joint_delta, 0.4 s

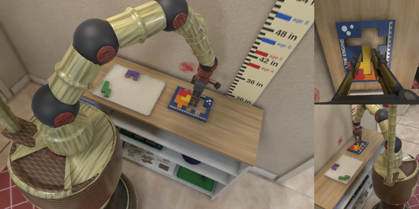R joints 31 41 31 72 1 34 -125, 606 -337 56, 0 0 -100, -100 -4 0, 31. Torso joints 285. Base. Camera -177 -385 1010, 56 18 -81, 41 -91 8

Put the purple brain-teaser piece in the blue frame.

R465458509536498496533533 B500500500
